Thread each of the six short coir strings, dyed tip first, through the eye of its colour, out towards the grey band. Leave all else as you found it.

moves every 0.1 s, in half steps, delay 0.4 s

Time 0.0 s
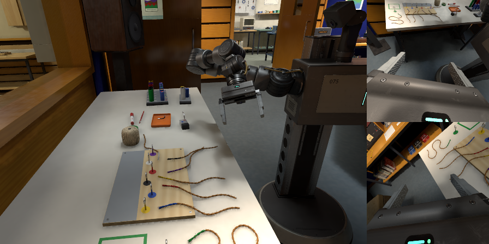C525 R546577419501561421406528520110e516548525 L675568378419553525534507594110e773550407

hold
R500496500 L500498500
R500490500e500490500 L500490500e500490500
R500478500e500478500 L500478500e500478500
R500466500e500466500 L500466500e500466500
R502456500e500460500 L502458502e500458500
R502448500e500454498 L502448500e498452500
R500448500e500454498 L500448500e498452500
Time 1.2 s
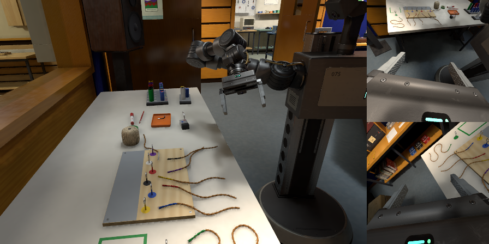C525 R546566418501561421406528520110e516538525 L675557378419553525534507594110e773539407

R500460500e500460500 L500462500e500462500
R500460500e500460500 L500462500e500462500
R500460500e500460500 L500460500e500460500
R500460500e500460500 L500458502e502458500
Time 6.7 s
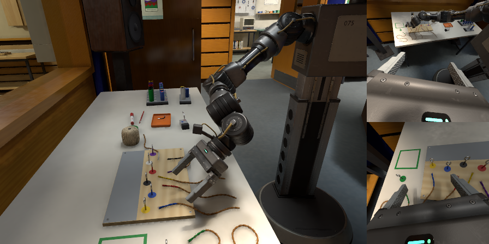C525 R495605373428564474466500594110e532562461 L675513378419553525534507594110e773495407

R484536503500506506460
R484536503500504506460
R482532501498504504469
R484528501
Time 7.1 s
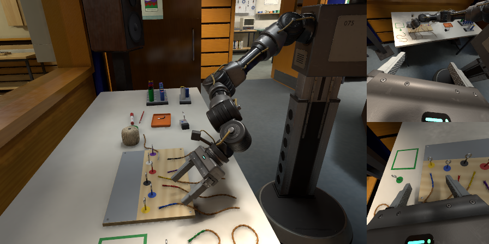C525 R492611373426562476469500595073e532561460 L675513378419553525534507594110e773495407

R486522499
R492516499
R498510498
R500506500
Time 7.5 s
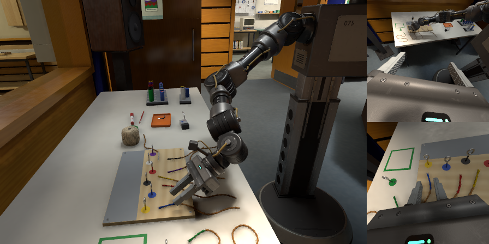C525 R488618373423560478473500596020e533561458 L675513378419553525534507594110e773495407

R500504500
R500504502
R500506502
hold
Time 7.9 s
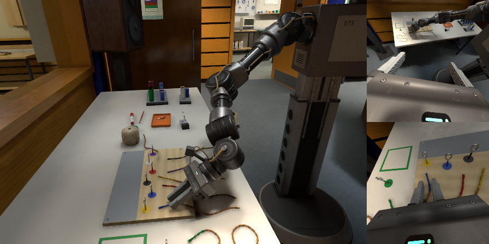C525 R487622373423559478473500596020e534561457 L675513378419553525534507594110e773495407

hold
L498500500
R500506500502500500480
hold
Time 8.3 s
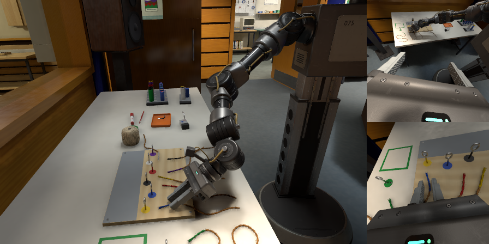C525 R487622373422559478473501596020e534561457 L675513378419553525534507594110e773495407

hold
hold
hold
hold
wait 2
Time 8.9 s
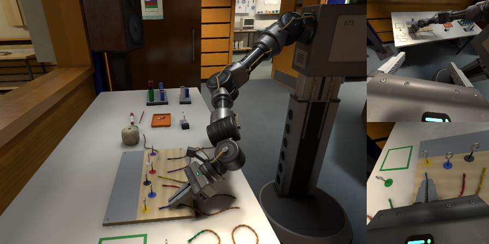C525 R487622373422559478473500596003e534561457 L675513378419553525534507594110e773495407

R500494504
R499480508
R503458514500502498500
R508446525
R516456547500504498500
R521476566500508498500
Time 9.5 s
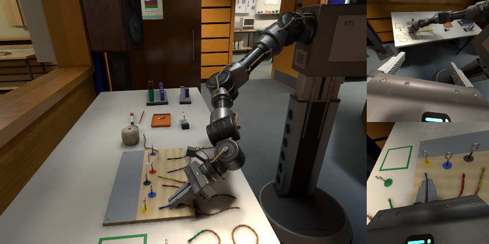C525 R487620374422559478473500596003e533561458 L675514378419553525534507594110e773495407

R520494572500508498500
R515502563500508498500
R503506542
R492506519
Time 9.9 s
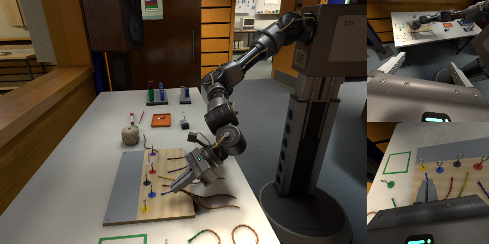C525 R490612382423560480475500597003e529562467 L675513378419553525534507594110e773495407

R490504505502502500500
R496502500
hold
hold
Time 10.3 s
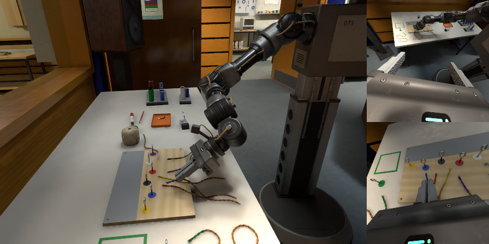C525 R491613391423561483479500598003e528565474 L675513378419553525534507594110e773495407

hold
R488500495
R475498490
R467498487
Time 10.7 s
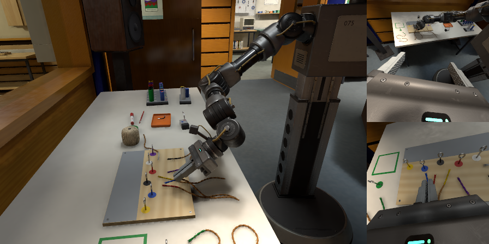C525 R491613391423561484479500598003e529565474 L675513378419553525534507594110e773495407

R467498485
R469500488
R473500490
R475502492
R475502492
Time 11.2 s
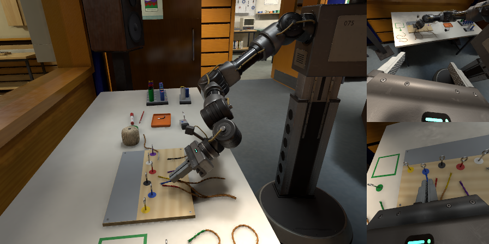C525 R486613389423561484479500598003e528562471 L675513378419553525534507594110e773495407

R475500492
R475500492
R475502492
R475504492
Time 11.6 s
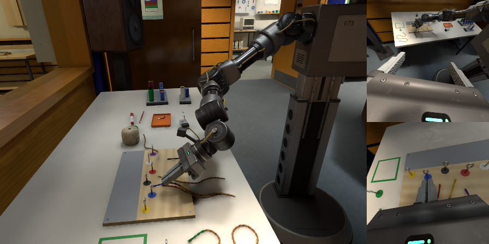C525 R480614387423561484479500598003e527560469 L675513378419553525534507594110e773495407

hold
hold
R488514497
hold
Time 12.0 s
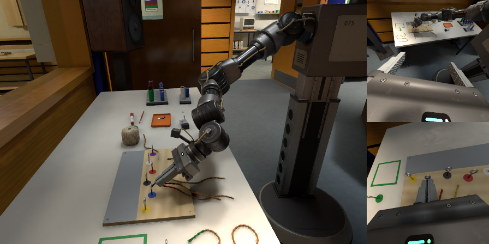C525 R476612385422561484479500598003e527558466 L676513378419553525534507594110e773495407

hold
hold
R500514502
R513514507
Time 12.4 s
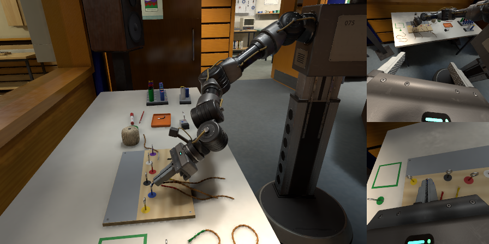C525 R476612385422561484479500598003e527558466 L676513378419553525534507594110e773495407

R529512512500498498500
R539506515500498498500
R545500518
R547498518500498500500
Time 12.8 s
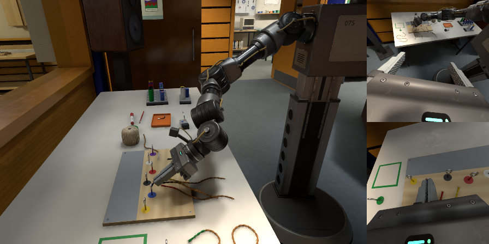C525 R477613386422561483479500598003e527559467 L675513378419553525534507594110e773495407

R549500518
R543500515
R527500510
R508498503
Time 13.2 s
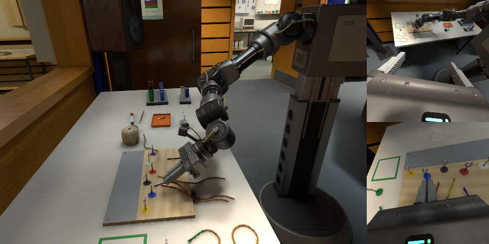C525 R485613389423561482478500597003e527561472 L675513378419553525534507594110e773495407

hold
hold
hold
hold
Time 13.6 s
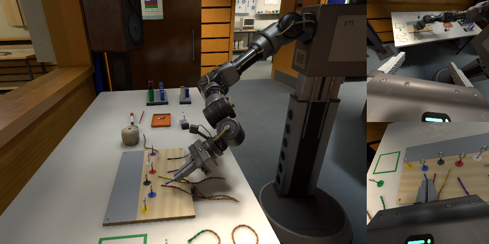C525 R491613391423561482477500597003e528564474 L675513378419553525534507594110e773495407

R492500495500508500500
R485500491500518500500
R479500486500528500500
R477498484500532500500
R479498486500530500500
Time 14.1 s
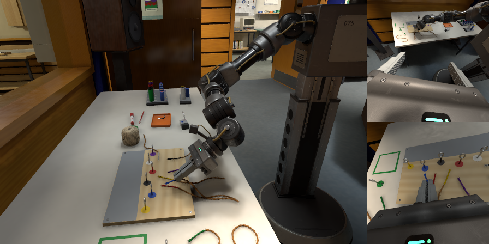C525 R491613391423561482478500597003e528564473 L675513378419553525534507594110e773495407

R481496488500524500500
R481498492500514502500
R480498494
R478500496
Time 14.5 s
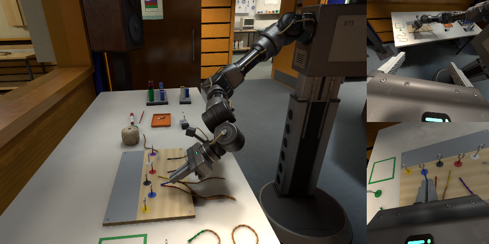C525 R486613388421561497496500600003e533565463 L675513378419553525534507594110e773495407

R478500494
R480500494
R482500497
R486500499
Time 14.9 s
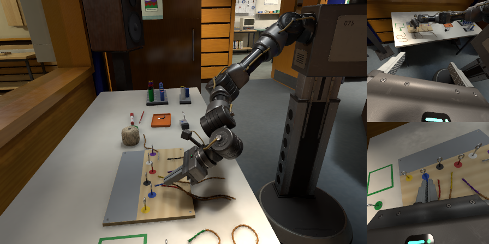C525 R482613386421561504505500600003e534562458 L675513378419553525534507594110e773495407

hold
hold
R500502502
hold
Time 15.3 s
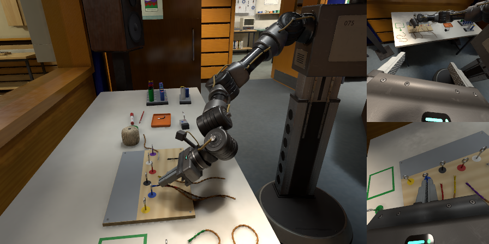C525 R479613385421561504505500600003e534561456 L675513378419553525534507594110e773495407

hold
R512502505
R527502508
R541500511
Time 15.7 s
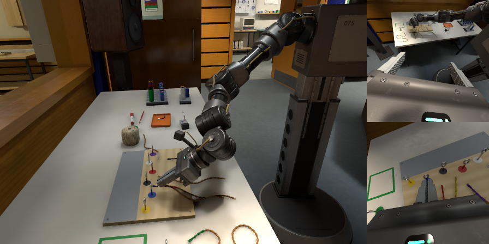C525 R479613385421561503505500600003e534561456 L675513378419553525534507594110e773495407

R545500512
R545500512
R539500509
R524500506
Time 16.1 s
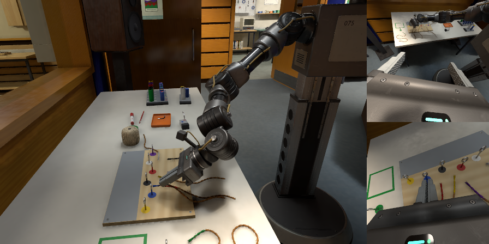C525 R482613386421561503505500600003e534563458 L675513378419553525534507594110e773495407

hold
hold
hold
R488500497
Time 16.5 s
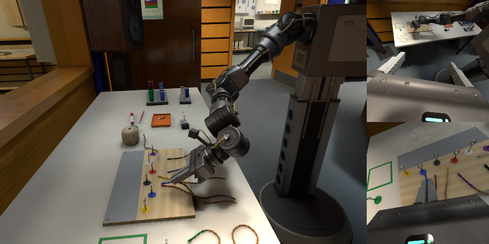C525 R490613388421561503504500600003e536567461 L675513378419553525534507594110e773495407

R475500492
R469500492
R471500492
R478500494
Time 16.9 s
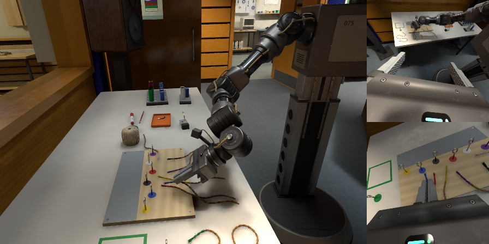C525 R490613388421561504505500600003e536566461 L675513378419553525534507594110e773495407

R486498495
R490498497
R492498499
R490500499
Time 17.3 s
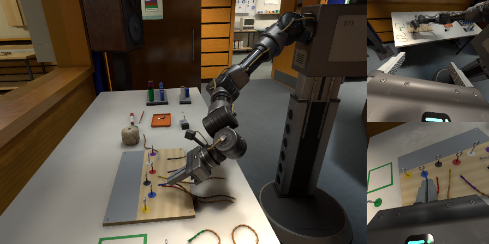C525 R484613387421561504505500600003e535563458 L675513378419553525534507594110e773495407

R490500499
R490500497
R492500497
R490500497
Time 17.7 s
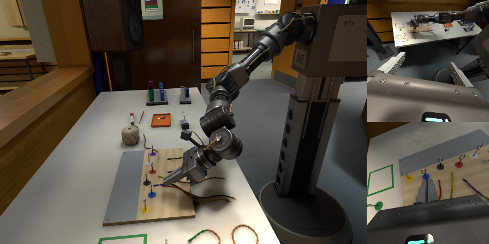C525 R483613386421561504505500600003e534562458 L675513378419553525534507594110e773495407

R488500499
R490498499
hold
R500500500
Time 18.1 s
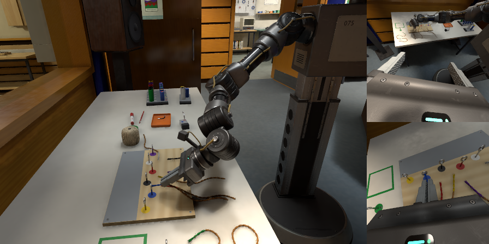C525 R481613386421561504505500600003e534561457 L675513378419553525534507594110e773495407

hold
hold
hold
R490500499500494500500
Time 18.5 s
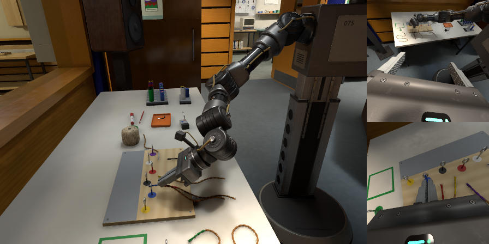C525 R479613386421561504505500600003e534561456 L675513378419553525534507594110e773495407

R482502497500488500500
R474502496500486500500
R476502496500486500529
R484500499
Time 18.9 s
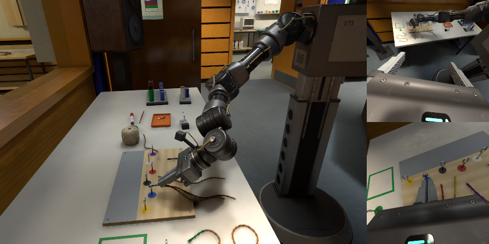C525 R479613385421561503504500600003e534560457 L675513378419553525534507594110e773495407

hold
R500498500
hold
hold
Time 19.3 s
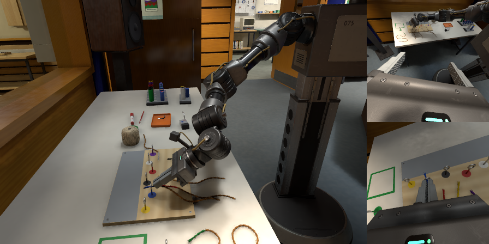C525 R474614385421561497496500600009e531558459 L675513378419553525534507594110e773495407

hold
hold
hold
R494500498500490498500
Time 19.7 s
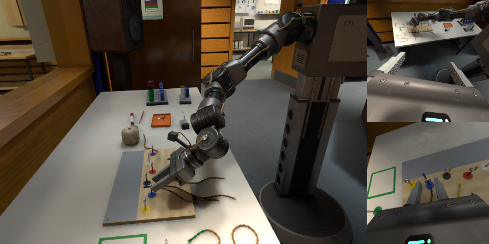C525 R474614385421561496495500600032e531558459 L675513378419553525534507594110e773495407

R486500495500478496500
R478500494500470496500
R476502494500466496500
R474506494500468496500
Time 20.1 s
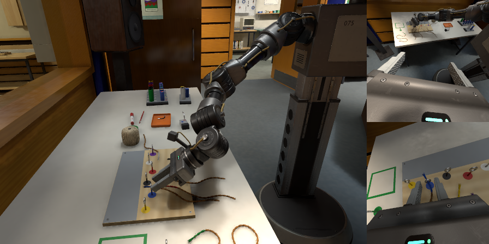C525 R474614384421561494493500600032e531558459 L675513378419553525534507594110e773495407

R471508492500474496500
R471512490500484498500
R473512490
R483510493
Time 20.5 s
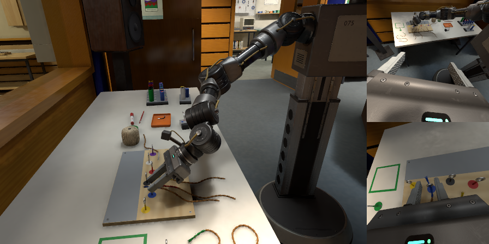C525 R469614383426563478472500596032e526554465 L675513378419553525534507594110e773495407

hold
hold
R502498502500500500468
hold
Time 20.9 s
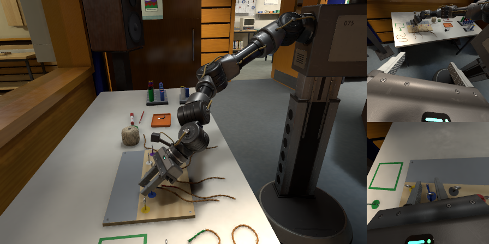C525 R464617381428564473465500594032e526554464 L675513378419553525534507594110e773495407

R500500500
hold
hold
hold
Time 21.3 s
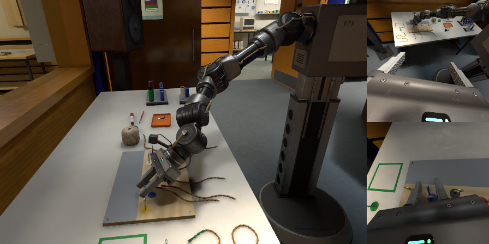C525 R464617381428564473465500594032e526554464 L675513378419553525534507594110e773495407

R498498500
R488498497500496500500
R474496494500490500500
R459494491500484500500
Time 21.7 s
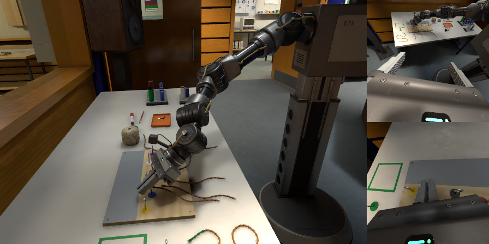C525 R464617381428564473465500594005e526554464 L675513378419553525534507594110e773495407

R451492490500482500500
R455492490500482500500
R464494493500486500500
R480496496
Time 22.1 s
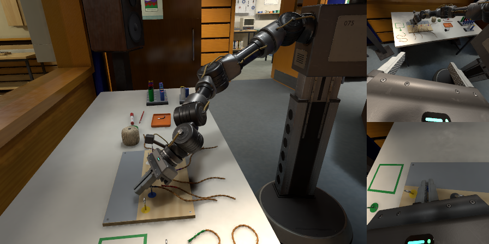C525 R460616380430564469460500592005e526552463 L675513378419553525534507594110e773495407

R492498497
hold
hold
hold
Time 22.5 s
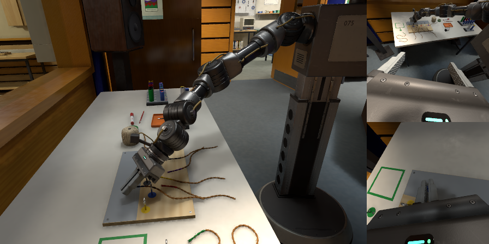C525 R452615378433564463452500588005e527550459 L675513378419553525534507594110e773495407

R502500500500500500535
hold
hold
hold
hold
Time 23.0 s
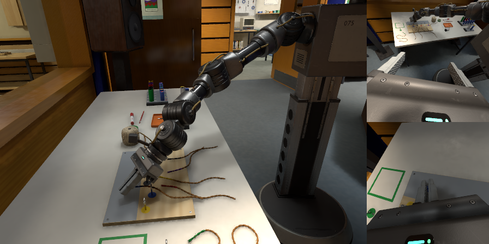C525 R452615378433564463452500588005e527550459 L675513378419553525534507594110e773495407

hold
hold
hold
hold
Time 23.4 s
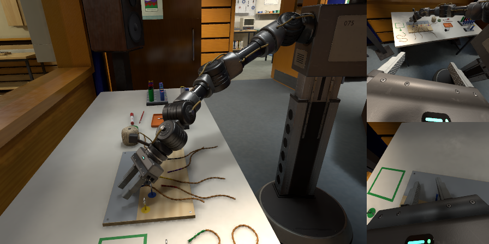C525 R452615378433564463452500588040e527550459 L675513378419553525534507594110e773495407

R500482500500500500510
R504464502
R515440507500502500500
R533432515500506498500
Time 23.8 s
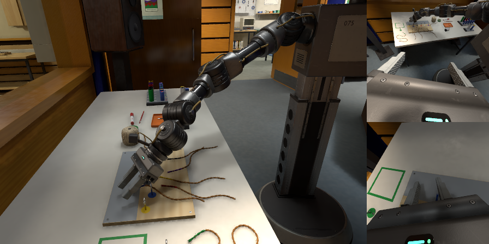C525 R452615378433564463452500588040e527550459 L675513378419553525534507594110e773495407

R562452525500514496500
R590488533500520494500e489510537
R595512540502526494500e502528524
R585520543502528494500
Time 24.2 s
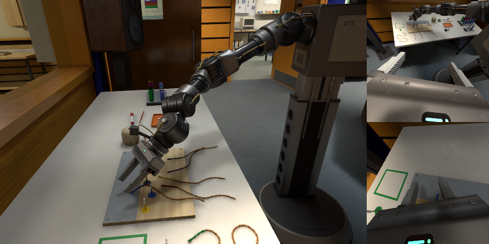C525 R455606380433564464453500588050e522546465 L675513378419553525534507594110e773495407

R571522546502534496500
R562524549502538498500
R556524551502540500500
R554526550502540498500
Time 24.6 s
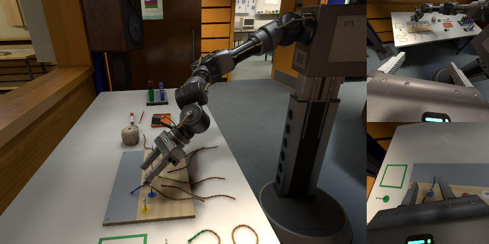C525 R472605387430567475467501595050e521549471 L675513378419553525534507594110e773495407

R547524544502536498500e558580478
R535522535502528498500e555570488
R520514524502518500500
hold
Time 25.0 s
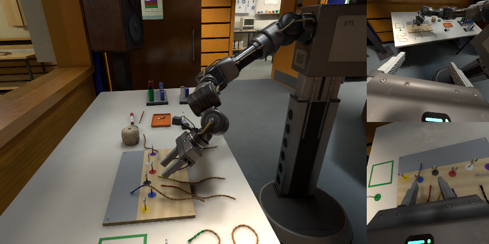C525 R484609397427568494492501600050e528561468 L675513378419553525534507594110e773495407

hold
hold
R502502500
hold
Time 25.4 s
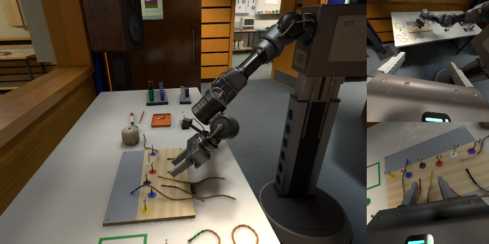C525 R488612402427568504506500600050e535570467 L675513378419553525534507594110e773495407

hold
hold
hold
R496510502500508500470
R488522503500514502500
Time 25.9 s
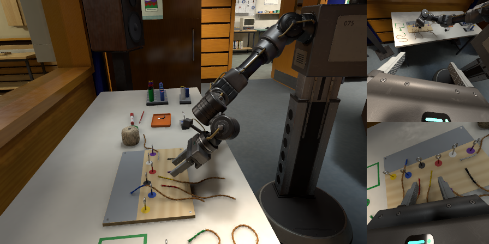C525 R488612402427568504506500600050e535570467 L675513378419553525534507594110e773495407

R480532504500520502500
R475534506500522502500
R481530507500516502500
R486524505
R494516504
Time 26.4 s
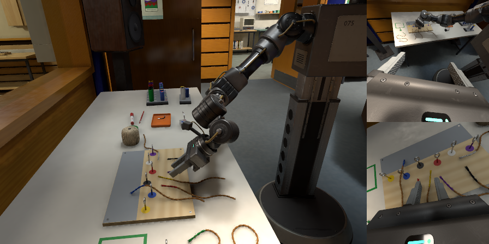C525 R486616402427567510514500599020e535568465 L675513378419553525534507594110e773495407

R496510502
R500506500
R500504500
hold
